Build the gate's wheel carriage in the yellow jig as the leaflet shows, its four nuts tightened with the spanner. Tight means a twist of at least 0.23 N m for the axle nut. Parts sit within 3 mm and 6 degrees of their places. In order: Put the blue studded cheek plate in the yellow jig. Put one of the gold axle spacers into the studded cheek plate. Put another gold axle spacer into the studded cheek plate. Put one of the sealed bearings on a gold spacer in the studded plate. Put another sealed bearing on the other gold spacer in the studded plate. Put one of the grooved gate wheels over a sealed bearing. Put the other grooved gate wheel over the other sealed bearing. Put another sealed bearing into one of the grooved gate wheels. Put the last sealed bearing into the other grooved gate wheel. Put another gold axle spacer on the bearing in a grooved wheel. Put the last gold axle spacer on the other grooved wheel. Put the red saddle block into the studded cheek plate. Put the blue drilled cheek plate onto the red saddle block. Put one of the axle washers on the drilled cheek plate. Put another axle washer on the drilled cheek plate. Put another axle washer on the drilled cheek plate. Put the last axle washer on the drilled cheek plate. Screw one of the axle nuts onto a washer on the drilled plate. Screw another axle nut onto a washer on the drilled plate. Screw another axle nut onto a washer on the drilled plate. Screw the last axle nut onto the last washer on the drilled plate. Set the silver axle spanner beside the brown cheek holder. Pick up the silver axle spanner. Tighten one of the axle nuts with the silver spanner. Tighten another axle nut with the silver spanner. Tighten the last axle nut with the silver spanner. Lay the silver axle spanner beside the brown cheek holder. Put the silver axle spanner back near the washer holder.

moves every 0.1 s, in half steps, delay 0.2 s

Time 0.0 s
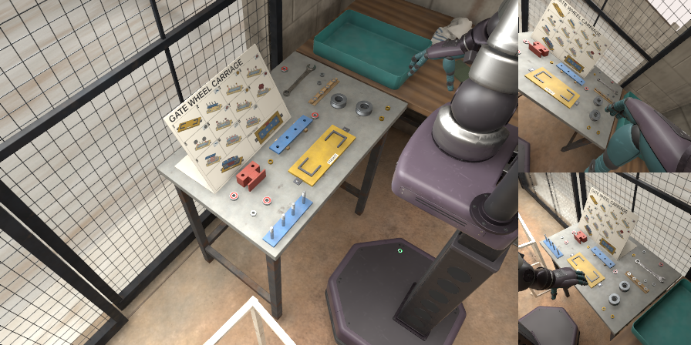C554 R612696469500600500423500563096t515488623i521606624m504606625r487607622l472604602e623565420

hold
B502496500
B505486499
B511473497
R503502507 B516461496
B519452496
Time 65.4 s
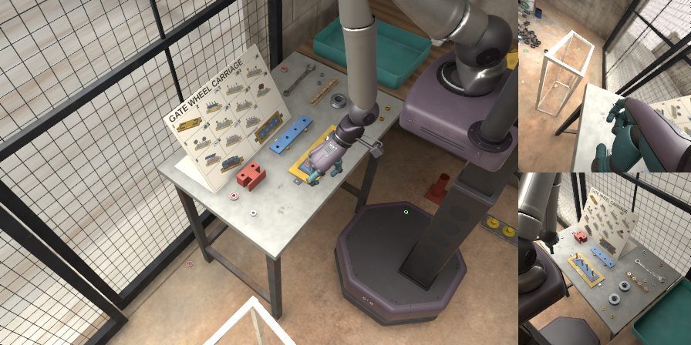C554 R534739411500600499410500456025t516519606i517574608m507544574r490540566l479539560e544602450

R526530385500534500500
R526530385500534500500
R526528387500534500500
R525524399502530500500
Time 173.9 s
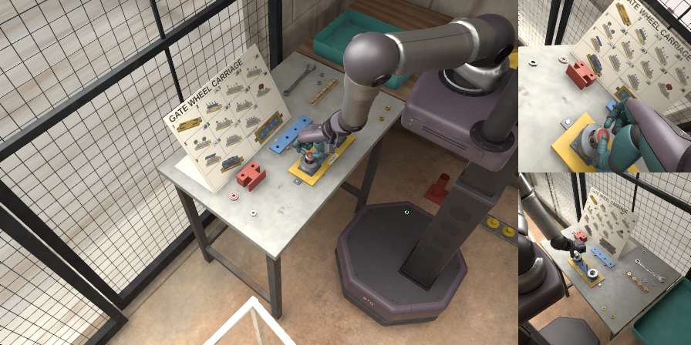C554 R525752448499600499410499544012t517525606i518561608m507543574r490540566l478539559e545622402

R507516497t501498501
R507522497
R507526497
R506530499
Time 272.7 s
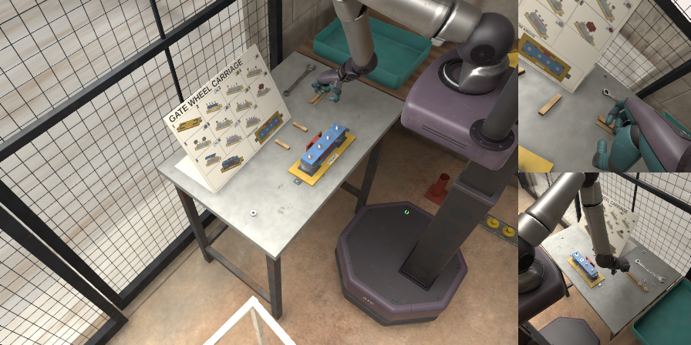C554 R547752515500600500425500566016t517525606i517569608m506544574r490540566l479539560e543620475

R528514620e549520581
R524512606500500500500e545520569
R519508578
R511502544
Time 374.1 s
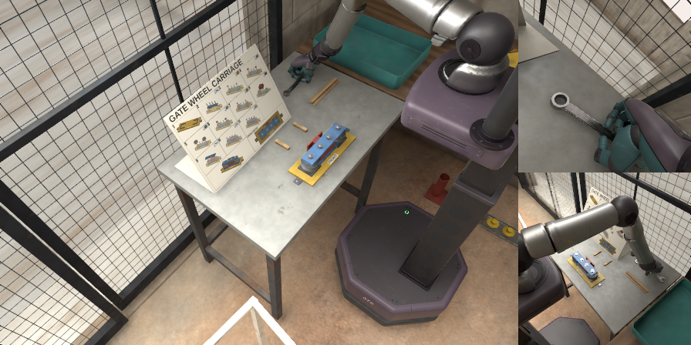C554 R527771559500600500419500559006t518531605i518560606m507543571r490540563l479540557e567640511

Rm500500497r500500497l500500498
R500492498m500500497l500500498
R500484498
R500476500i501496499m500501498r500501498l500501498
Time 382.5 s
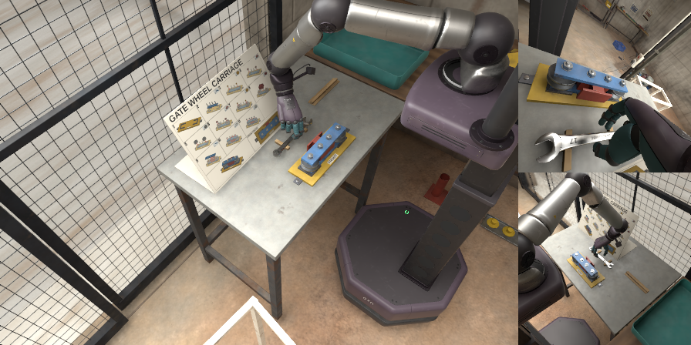C554 R516758482500600500534501406030t515525625i523569626m506569625r490540566l478539560e536636464

R502498500500440500500
R504498501500464500500
R504498499
hold
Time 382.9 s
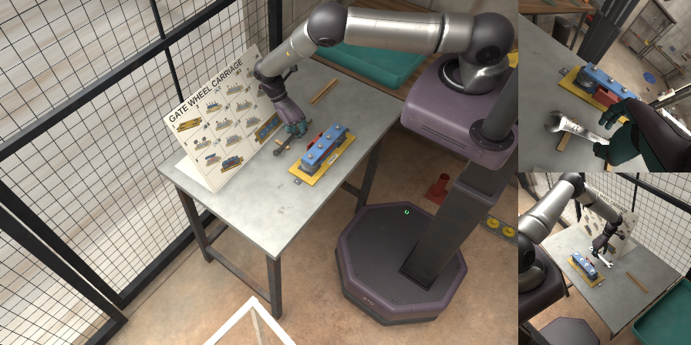C554 R516758482500600500572500430030t515525625i523569626m506569625r490540566l478539560e534640457

hold
hold
R500514500500498500500
R500526502500494500500
R500532502
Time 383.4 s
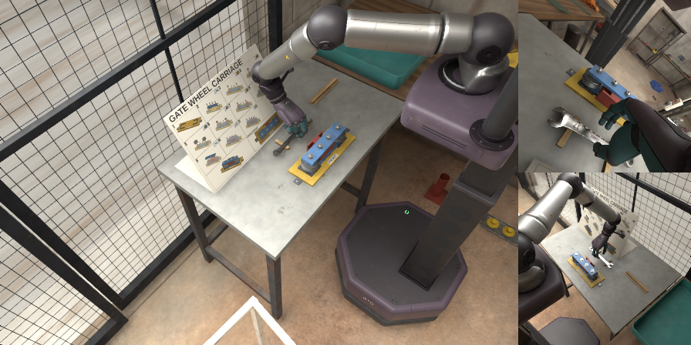C554 R516758482500600500576500435030t515525625i523569626m506569625r490540566l478539560e534640456

R502524502
R502518500
R504514501
hold
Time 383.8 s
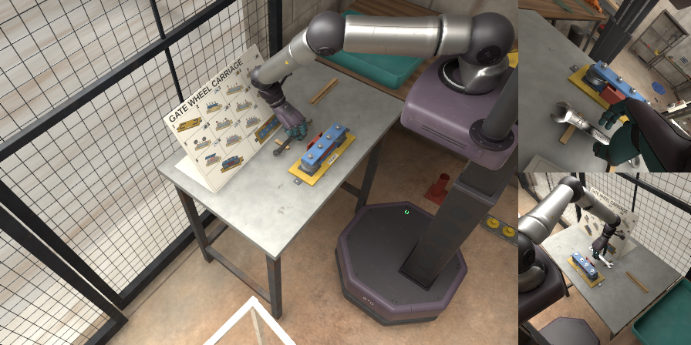C554 R516762482500600500578500437030t515525625i523569626m506569625r490540566l478539560e534645456

hold
hold
Rt500506500i500494500m500495500
hold
Rt500506500i500494500m500495500
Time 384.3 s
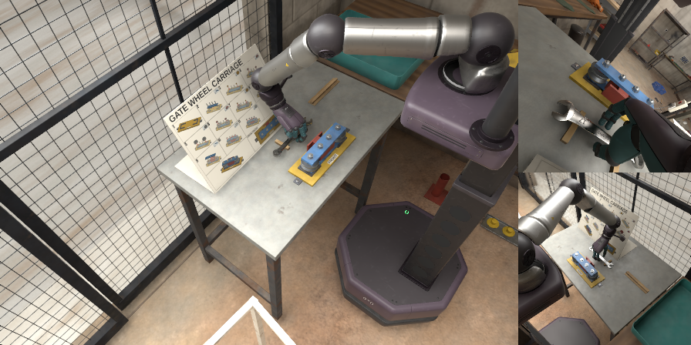C554 R516764482500600500578500437030t515525625i523569626m506569625r490540566l478539560e534647456

Rt500505500i500494500m500495500
Rt500505500i500494500m500495500
Rt499500500i500498500m500495500
Rt500502499i500497499m500499500
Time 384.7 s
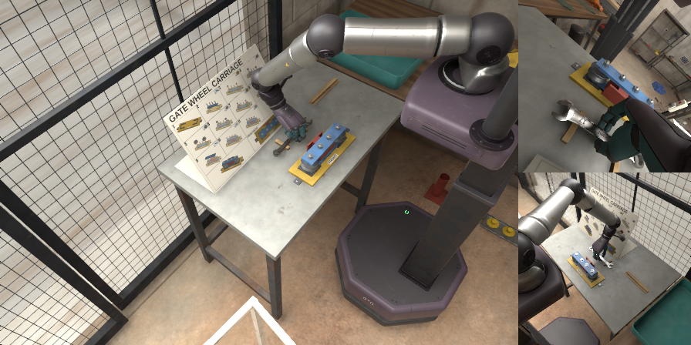C554 R516764482500600500578500437017t515531625i524562626m506563625r490540566l478539560e534647456

Rt501510497i499494498m500498498r500500499l500500499
Rt501517495i499492497m500495497r500500497l501500497
Rt502520494i498490497m500493497
Rr500500497l501501497
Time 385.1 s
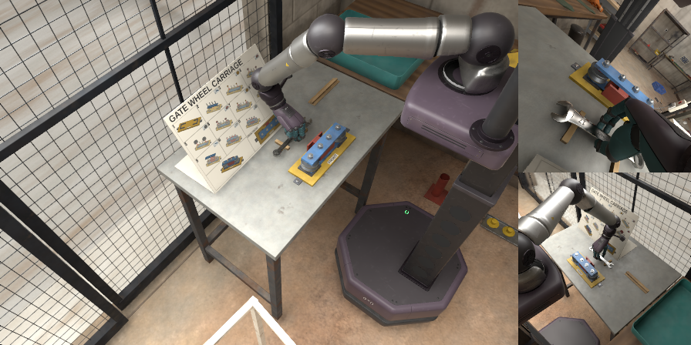C554 R516764482500600500578500437015t515530625i524561626m506561626r490540566l478539560e534647456

Rr500500497l501500497
Rl500500498
Ri499489496m499492496r500500497l500500498
hold
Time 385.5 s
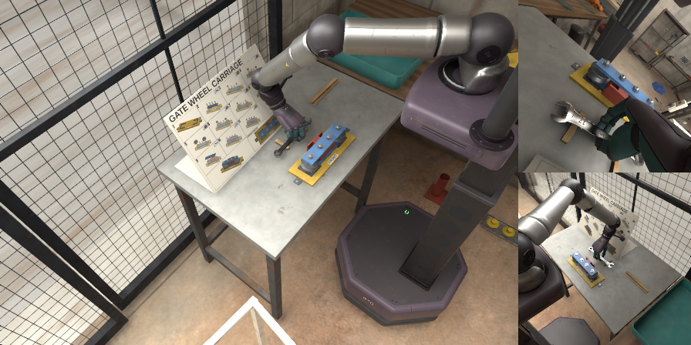C554 R516764482500600500578500437013t515533625i524561626m507561625r490540562l479540556e534647456

Rr500501497l500501498
hold
hold
R502478498500504500500m500493497r499501498l500501498
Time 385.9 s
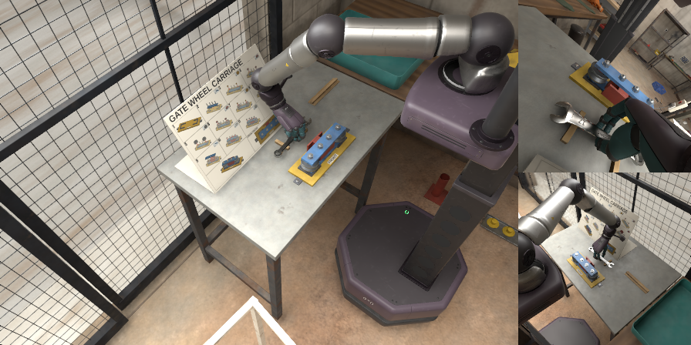C554 R516764482500600500578500437013t515533625i525560626m506561625r491541558l479540553e534647456

R505456495500508500500
R510446488500520500500
R518450481500534500500
R520458477500542500500
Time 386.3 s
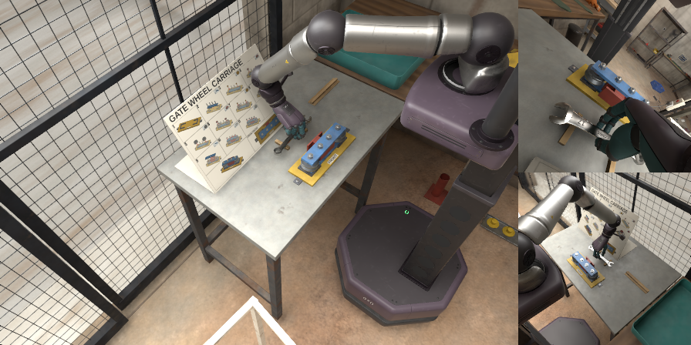C554 R516760481500600500576500435013t515533625i525560626m506561625r490542556l478541551e534644456

R520462477500546500500e508444514
R521464475498546500500
R521464475500546500500
R522464475500546500500
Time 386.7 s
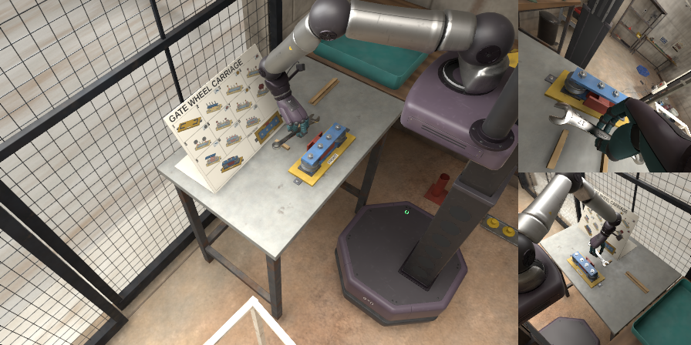C554 R519753478500600500558500419013t515533625i525560626m506561625r490542556l478541551e534634456

R521464475500546500500
R521466475500546500500t504518493r500502500
R520472477498544500500
R517498483498534500500
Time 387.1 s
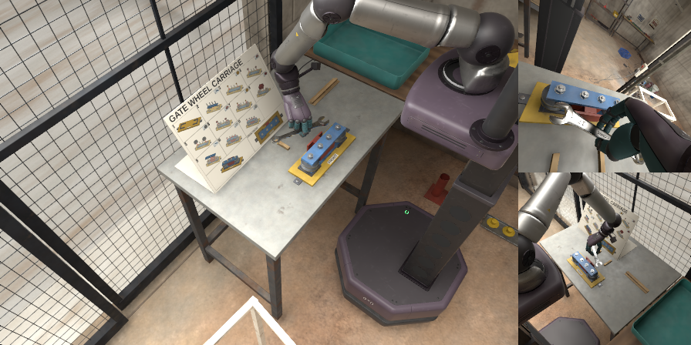C554 R522747473500600500533500406013t515533625i525560626m506561625r490542556l478541551e536624457

R512522488500524500500
R507526493
R505516497
hold
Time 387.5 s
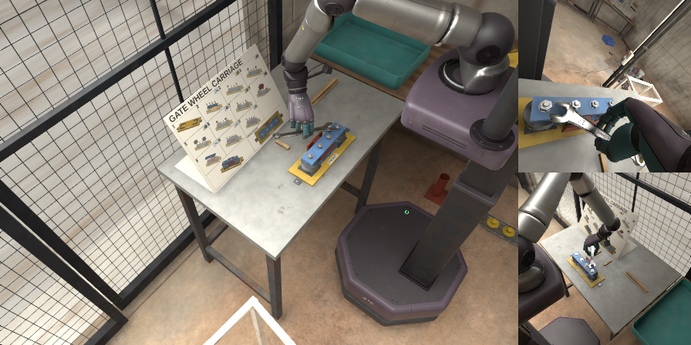C554 R524748470501600500514500401013t516533624i525560626m506561625r490543556l478541551e538620459

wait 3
R506498501
R510498502498500498500
R513498504
R515498505
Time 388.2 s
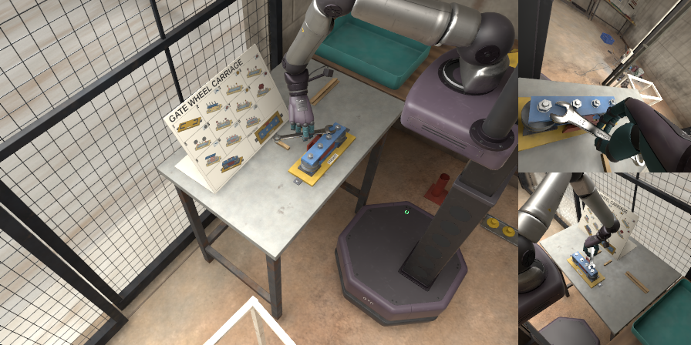C554 R525749470501600500513500401013t516533624i525560626m506561625r490543556l478541551e537621459

R516498503
R516498501
R516498503
R516498503
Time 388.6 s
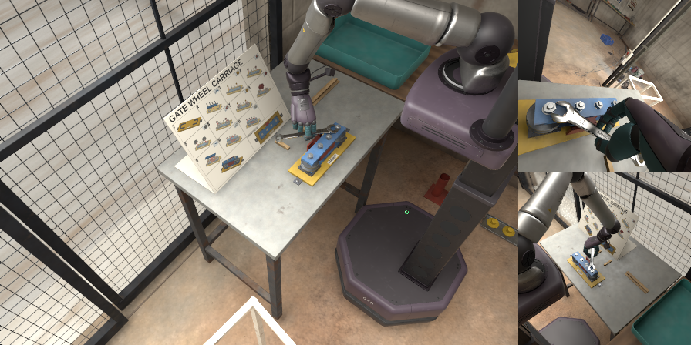C554 R527749471502600499513499401013t516533624i525560626m506561625r490543556l478541551e538621460

R517498505
R517498507
R517498507
R513498506
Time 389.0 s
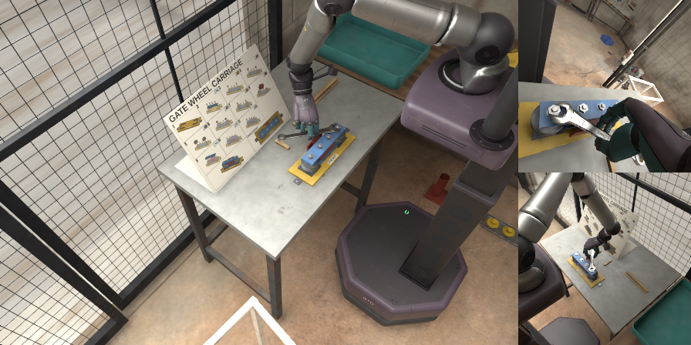C554 R529749471502600499513499401013t516533624i525560626m506561625r490543556l478541551e538621460

R511498504
hold
hold
R502498513500514498500
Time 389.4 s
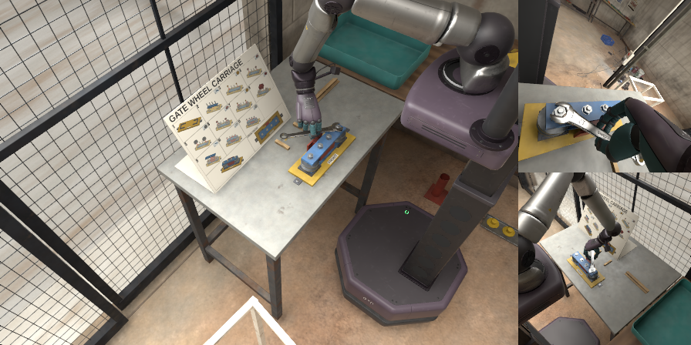C554 R531749472502600499513499401013t516533624i525560626m506561625r490543556l478541551e538621461

R498498522500528498500
R499498532500540500500
R501498533500542500500
R504498535502544500500
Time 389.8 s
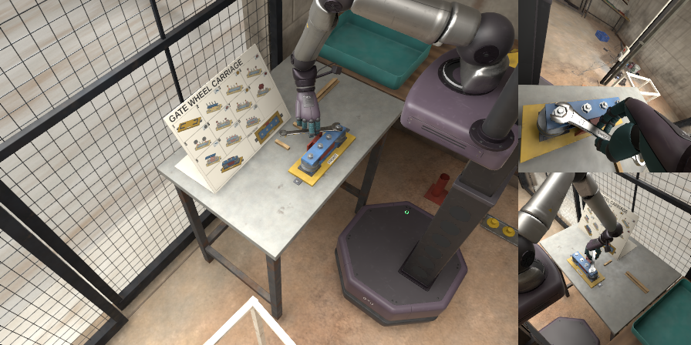C554 R530749474502600499504499400013t516533624i525560626m506561625r490544556l478541551e538621463

R506498534500544500500
R508498534500544500500
R511498532500542500500
R508496522500530500500t503518494i497488496l500501500
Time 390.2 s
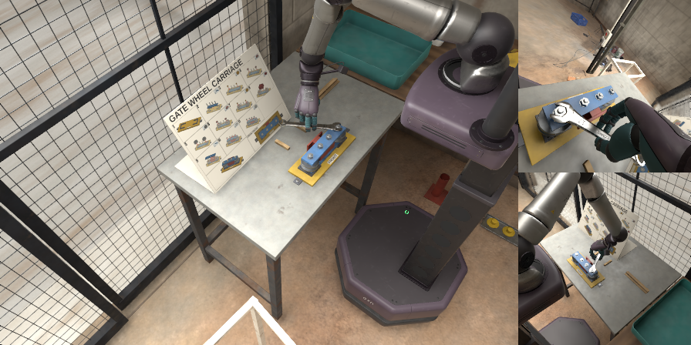C554 R530749480502600499478499402013t516533624i525560626m506561625r490544556l478541551e541620469

hold
hold
hold
R506498511502514500500
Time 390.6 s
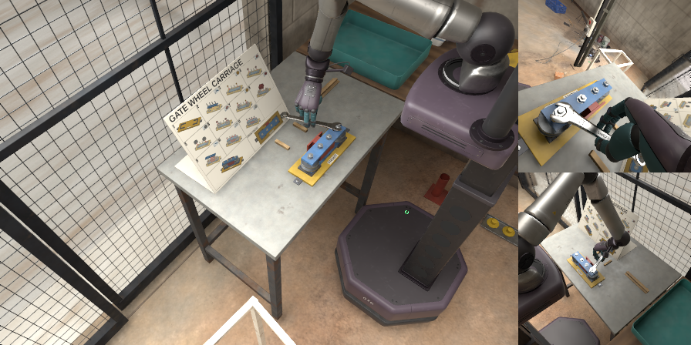C554 R531749483502600498463499407013t516533624i524560626m506561625r490544556l478542551e543619473

R511498520502528500500
R516498527500538500500
R518498527500540502500
R520498528500540502500
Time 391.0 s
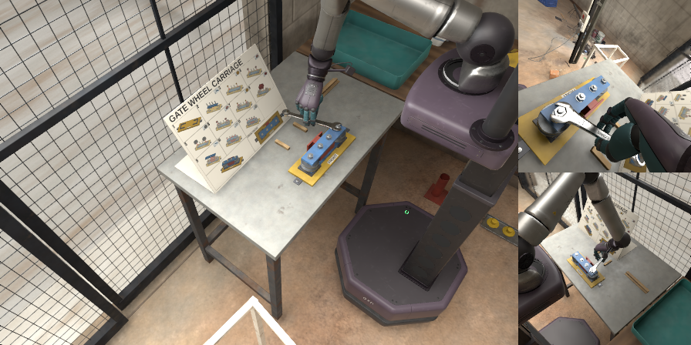C554 R532749485502600499454500411013t516533624i524560626m506561625r490544556l478542551e543618475

R520498526500540500500
R522498526500540500500
R522498524500538500500
R518498515500526500500
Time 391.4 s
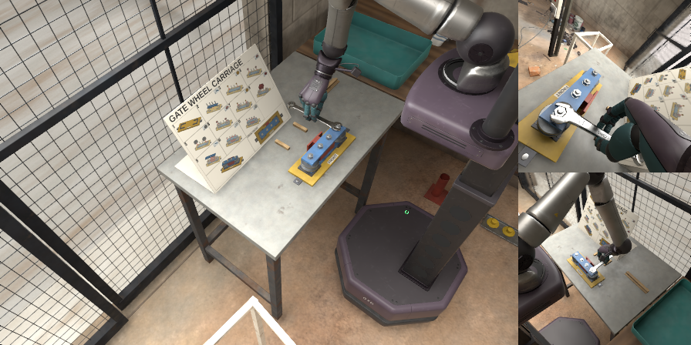C554 R535749490501600498434500425013t515533624i524560626m506561625r490544556l478542551e546617480

R511498508500514500500
hold
hold
hold
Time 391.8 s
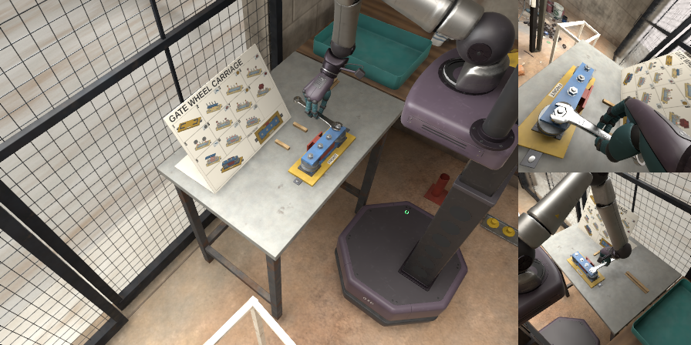C554 R537749492501600498424499436013t516533624i524560626m506561625r490544556l478542551e549616484

R513498508502516500500
R522498516502532500500
R531498522500544500500
R535498522500546500500
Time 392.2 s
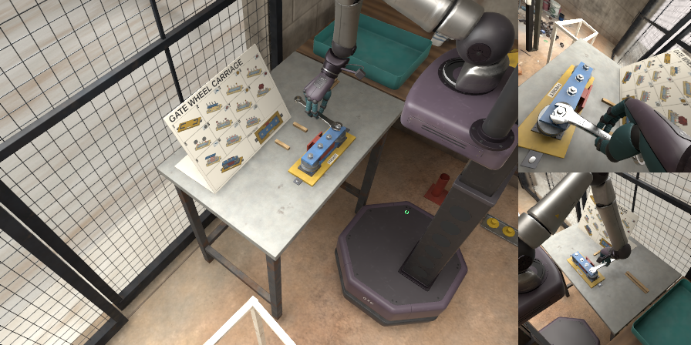C554 R538749493501600498421500439013t515533624i524560626m506561625r490544556l478542551e549616484

R537498519500546500500
R536498516500544500500
R527498511500532500500
R517498507500518500500t504517495
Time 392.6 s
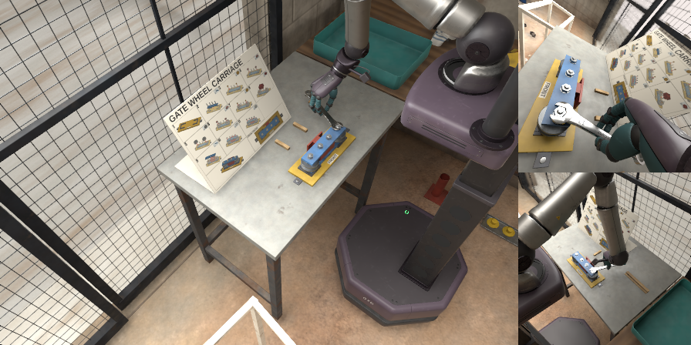C554 R543749496500600498407500463013t515533624i524560626m506561625r490544556l478542551e552615488

hold
hold
R506498501
hold
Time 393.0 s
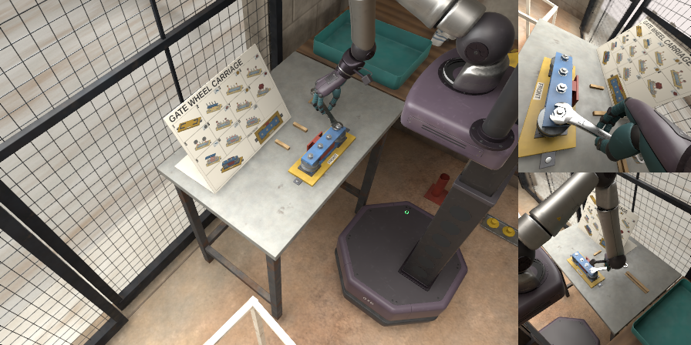C554 R545749497500600498404499473013t516534624i524561626m507562625r490544556l478542551e554614491

R502498500500496500500
R494498497500486500500
R492498497500482500500
hold
R496498499
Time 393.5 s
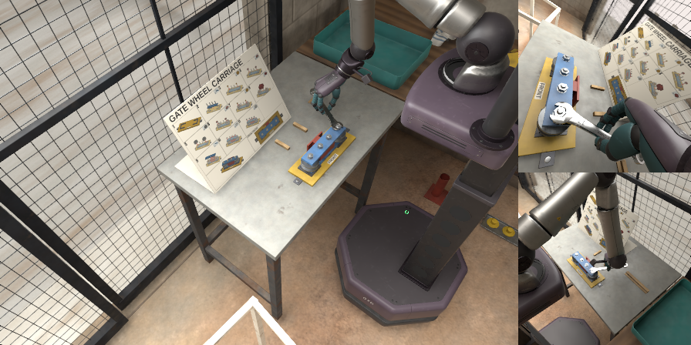C554 R544749497500600498405499469013t516533625i524561626m506561625r490544556l478542551e554614490

hold
hold
hold
hold
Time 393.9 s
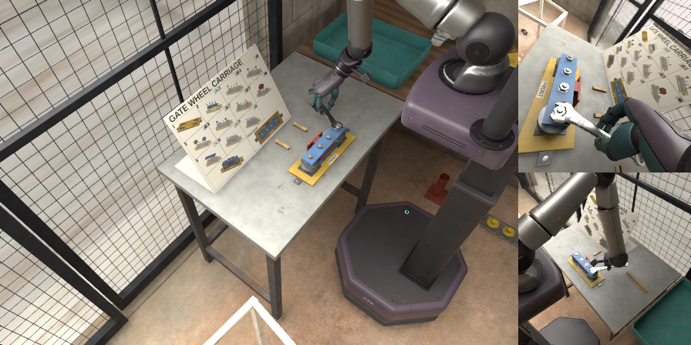C554 R543749497500600498406500465013t516533625i524560626m506561625r490544556l478542551e554614490

R500498502
R497498506
R497498508
R496498510
R494498509
R494498509
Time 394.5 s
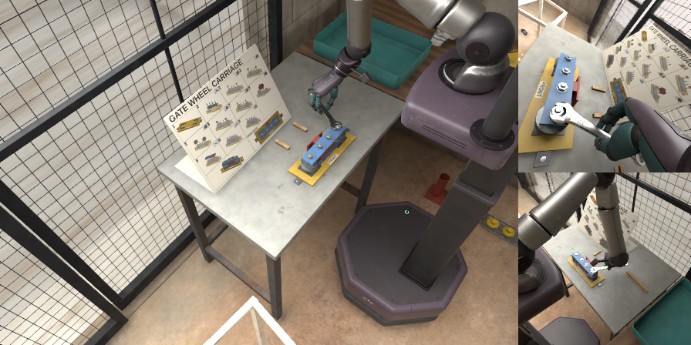C554 R542749498500600498406499465013t516533625i524560626m506561625r490544556l478542551e554614490

R494498509
R494498509
R494498509
R497498508
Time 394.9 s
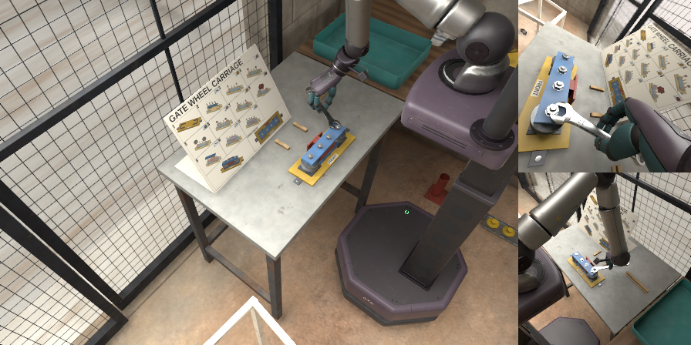C554 R541749499500600498406499465013t516533625i524560626m506561625r490544556l478542551e554615490

R497498506
hold
hold
hold
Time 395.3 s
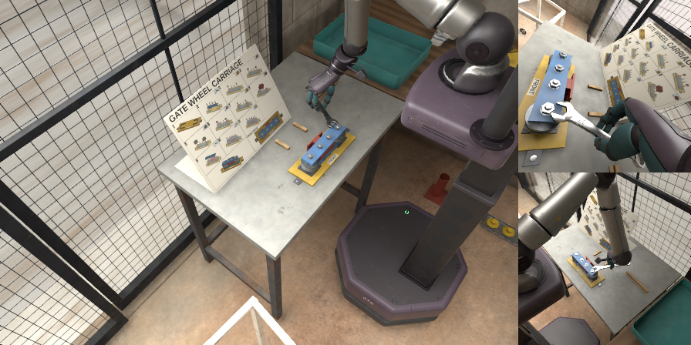C554 R540749501500600498406500465013t517533625i524560626m506561625r490544556l478542551e554615490

R502476498
R499456494500496500500t502517494m499494498
R484450475502484500500
R470462452500470500500
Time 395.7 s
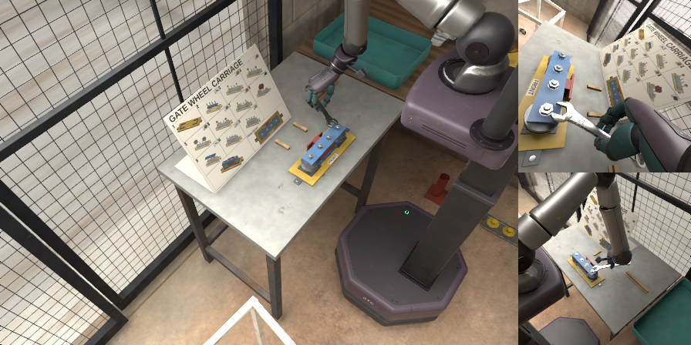C554 R540749501500600498406500465013t517533625i524560626m506561625r490544556l478542551e554614490

R456478436500460500500
R451490429500456500500
R452498427500454500500
R452500427500454500500
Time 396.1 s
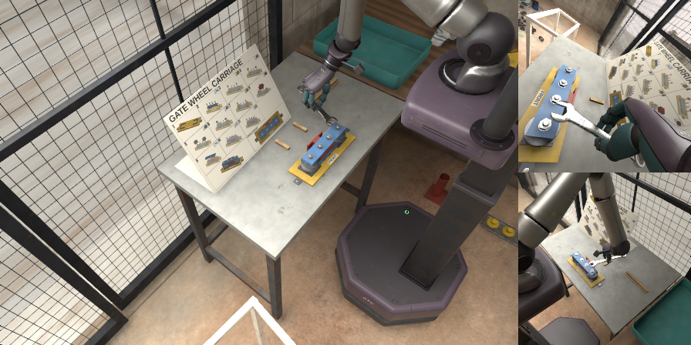C554 R536742495501600498412500452013t516533625i524560626m506561625r490544556l478542551e553608484

R451500429500456500500
R451500429500456500500
R452500427500456502500
R452500427500454502500
